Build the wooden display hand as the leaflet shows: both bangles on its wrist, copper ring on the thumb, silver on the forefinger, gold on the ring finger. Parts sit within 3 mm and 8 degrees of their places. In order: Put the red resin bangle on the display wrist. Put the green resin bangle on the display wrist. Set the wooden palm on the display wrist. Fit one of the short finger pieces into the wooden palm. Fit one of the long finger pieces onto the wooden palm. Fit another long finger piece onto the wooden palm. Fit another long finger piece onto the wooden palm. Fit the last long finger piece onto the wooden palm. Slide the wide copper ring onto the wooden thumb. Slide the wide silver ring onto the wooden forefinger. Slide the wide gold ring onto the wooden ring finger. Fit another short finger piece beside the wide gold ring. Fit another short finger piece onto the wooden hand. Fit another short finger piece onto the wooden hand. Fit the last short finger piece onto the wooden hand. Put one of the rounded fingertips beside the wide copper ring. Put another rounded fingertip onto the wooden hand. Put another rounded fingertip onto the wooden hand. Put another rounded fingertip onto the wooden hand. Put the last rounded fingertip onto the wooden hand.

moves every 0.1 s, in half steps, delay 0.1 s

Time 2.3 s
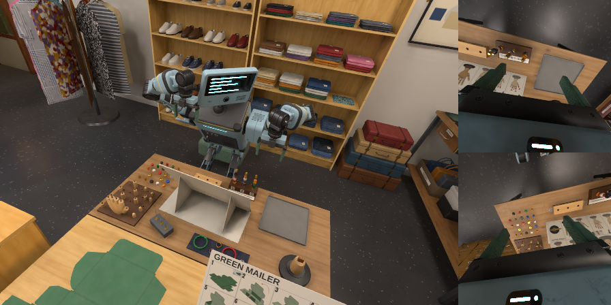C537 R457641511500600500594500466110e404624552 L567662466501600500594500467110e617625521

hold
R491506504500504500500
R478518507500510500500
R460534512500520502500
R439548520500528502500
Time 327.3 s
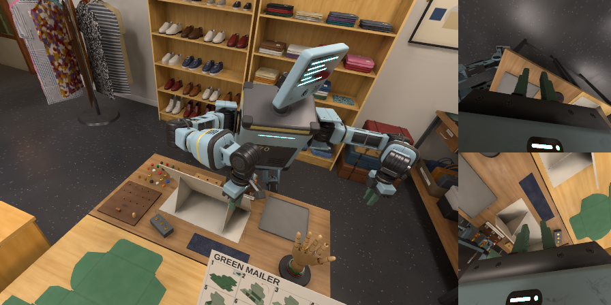C537 R515644375497600502435500424024e462608425 L662666405499600500494500400023e709628463

B496463446
B495463447
B495464449
B496466451
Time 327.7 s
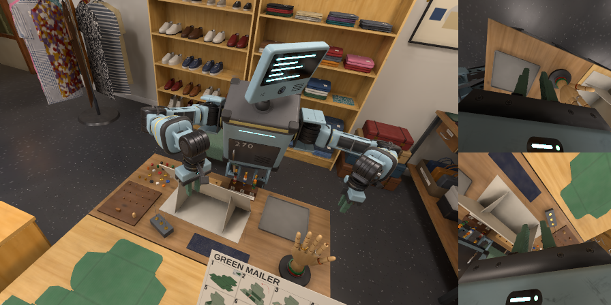C537 R478644388498600503424500435024e434608446 L628666394500600500477500403023e685628444

B496468454
B496471458
B497474462
B498477466
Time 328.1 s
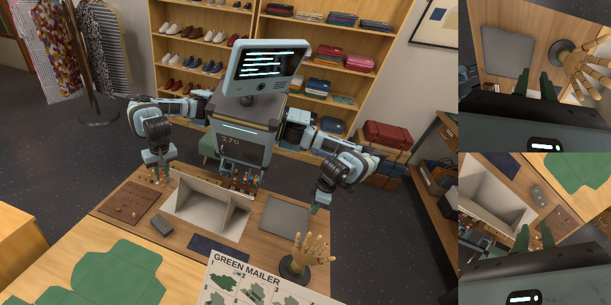C537 R448644405498600503415500447024e413608468 L598666389500600500464500407023e661628431

B498480472
B499484478
B499488483
B499493489
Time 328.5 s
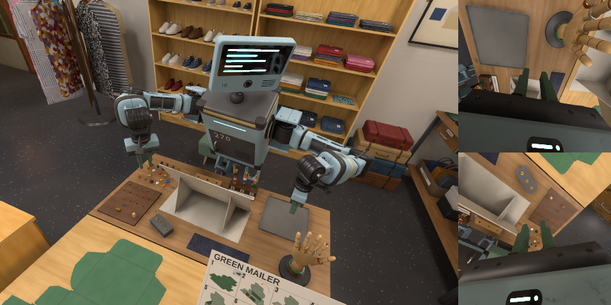C537 R431644417499600503411500455024e401608484 L578665389500600500456500410023e645628424

hold
hold
hold
hold
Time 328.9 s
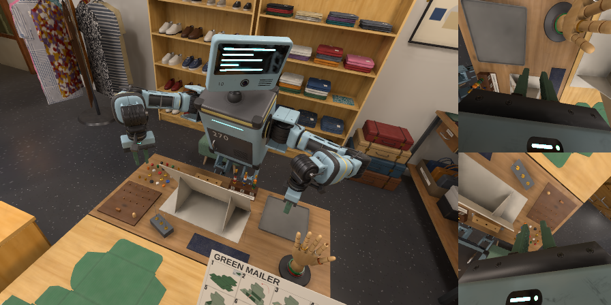C537 R428644420499600503410500456024e399608487 L575666389500600500454500411023e642628423

hold
R493518496
R485540492500498500500
R475568485498496500500
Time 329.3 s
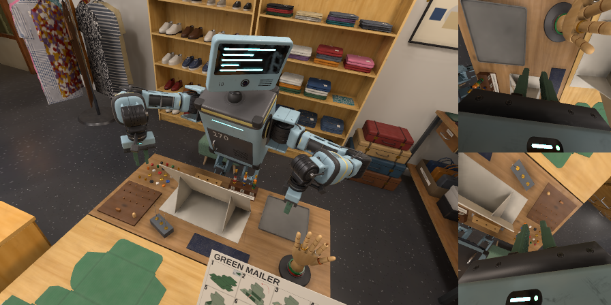C537 R427646420498600503410500456024e399608487 L575665389500600500454500411023e642628423

R468586481498496500500
R466598481499496498500
R466600479499496498500
R466602481498496500500
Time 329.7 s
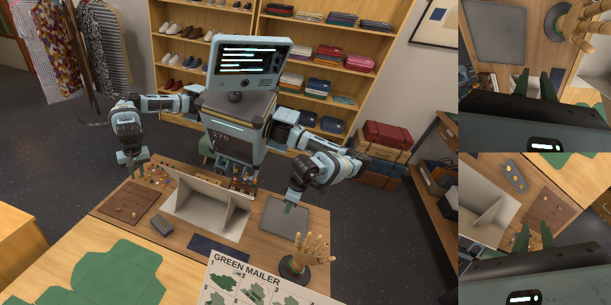C537 R421663416499600503411501454024e397617487 L575666389500600500454500411023e642628423

R470602482498494501500
R475604485498494500500
R478606488498496500500e503544497
R484604492496496499500e503542497
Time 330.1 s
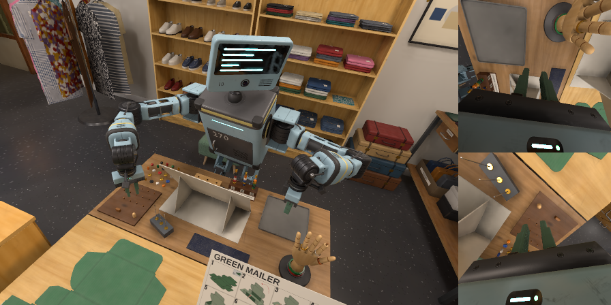C537 R414686412500600502413501450024e397629486 L575666389500600500454500411023e642628423

R491598494496496499500
R497582497498496500500
R499556498
R500530500
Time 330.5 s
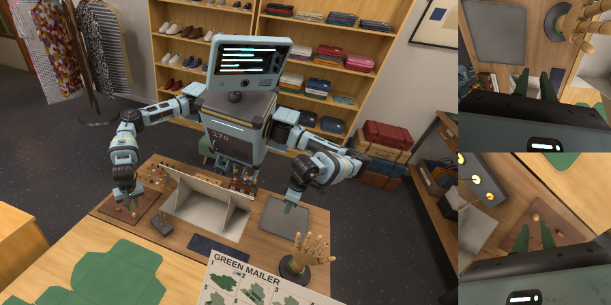C537 R411706411500600501415501448024e398638485 L575666389500600500454500411023e642628423

hold
hold
hold
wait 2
R498516500
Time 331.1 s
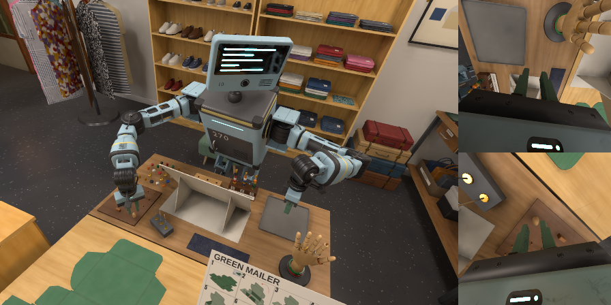C537 R411710411500600500415500448024e398640485 L575666389500600500454500411023e642628423

R496530501
R495538503
R498534501
R500522500
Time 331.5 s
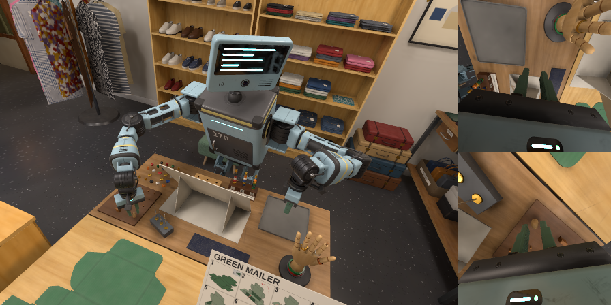C537 R411715411500600500415500448024e399642484 L575666389500600500454500411023e642628423

hold
hold
hold
R500500500500500500477
hold
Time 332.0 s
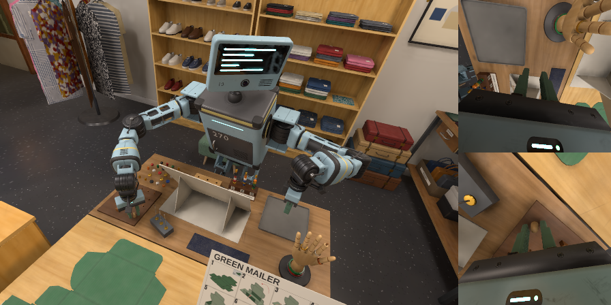C537 R411718411500600500415500448024e399644484 L575666389500600500454500411023e642628423

hold
hold
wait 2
R500476500
R500450500502502500500
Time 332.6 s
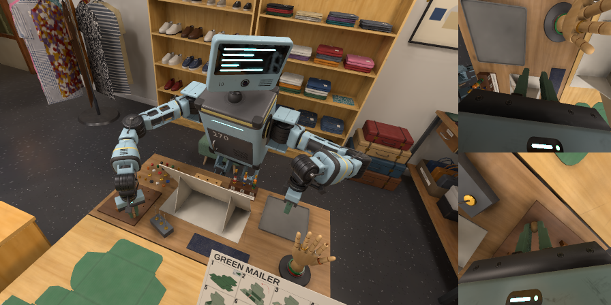C537 R411718411500600500415500448014e399644484 L575666389500600500454500411023e642628423

R498422500
R498404500503504503500
R498390500505504503500
R500390502506504501500
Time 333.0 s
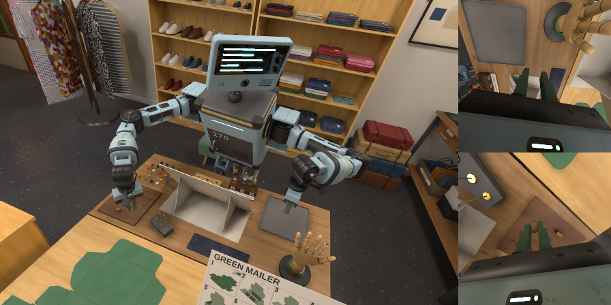C537 R410703411499600501414500449014e398636485 L575666389500600500454500411023e642628423

R500388500506504501500e503440495
R500390500505504503500
R500388500505504503500
R498388501506504501500
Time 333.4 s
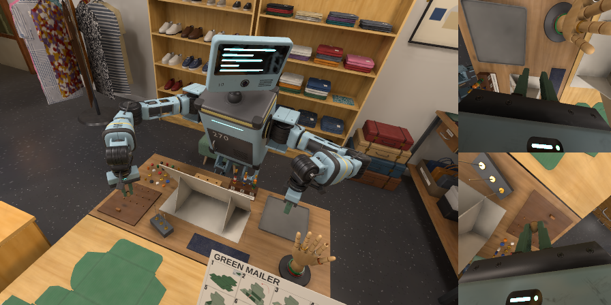C537 R410678411497600505412500452014e398624484 L575666389500600500454500411023e642628423

R498392501506504501500
R500398500505504503500
R500416500
R500442500e516460494 Le500498500
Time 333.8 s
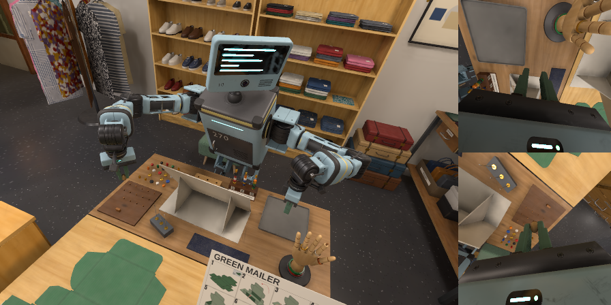C537 R410655411496600509411500454014e402613482 L575666389500600500454500411023e642628423

R500472500502500500500
R500490500
hold
hold
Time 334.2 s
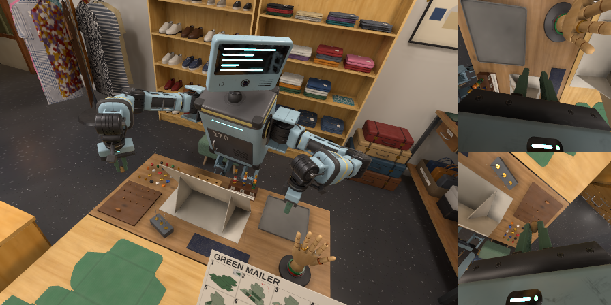C537 R410647412495599510411500455014e404608481 L575666389500600500454500411023e642628423

hold
B500502503
B500506508
B501511514
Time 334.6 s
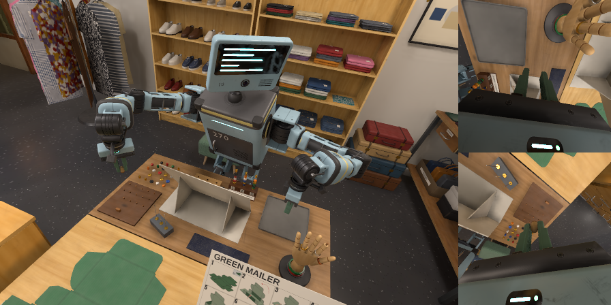C537 R411647411496599510411501454014e404608480 L576665389500600500455500411023e642628423

B501515520
B501518525
B501521529
B501525534
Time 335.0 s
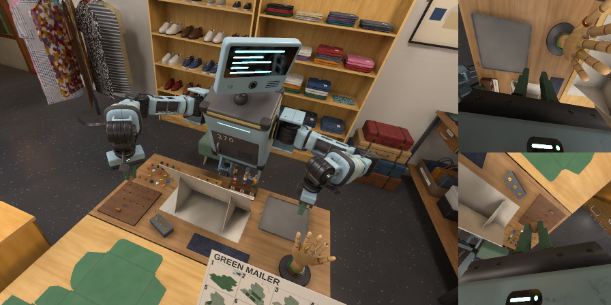C537 R425647400495599510414501448014e412608470 L590666389500600500460500408023e653628427

B501528539
B501531543
B501533545
B501535548
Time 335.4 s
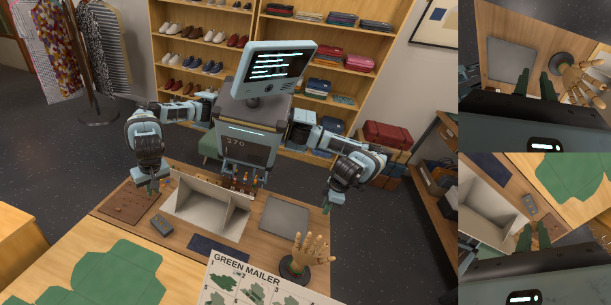C537 R451647382494599509421501438014e429608452 L617666391500600500472500404023e673628436

B501537550
B501538551
B501538552
B501538553
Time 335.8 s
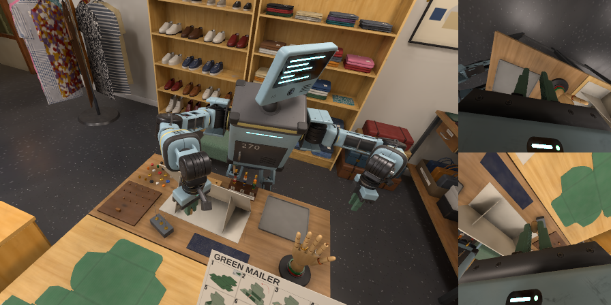C537 R487647365492599508431501427014e454608431 L650666399500600500487500401023e698628452

B501537552
B501537551
B501536549
B501534547
